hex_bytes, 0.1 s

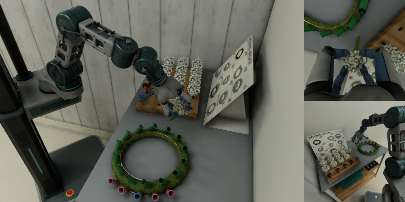R 95 645 722, 47 88 10, 42 -32 85, 45, tips 0 -34 157, 34 0 157, 0 31 156, -36 0 157. Base. Camera 796, -1 65 76, 100 2 0

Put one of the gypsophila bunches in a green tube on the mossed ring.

7AA7C78148998288B4CF2800800800800800800800800800800800800800800800
